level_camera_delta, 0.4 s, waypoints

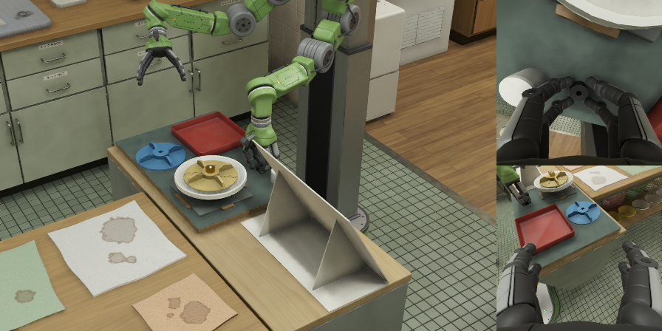R -299 1198 2351, 11 59 -80, -99 5 -10, 126, tips 18 -74 147, 18 74 147, -18 74 147, -18 -74 147. L 33 1315 1989, 0 100 0, -76 0 64, 18, tips 19 18 146, 18 -17 146, -18 -16 146, -18 17 146. Base. Camera 1353, 0 55 83, 100 0 0

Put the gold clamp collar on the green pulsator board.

R500500500500500500500 L499473499497499502519t500511500i500489500m500488500r500511500 B500500500
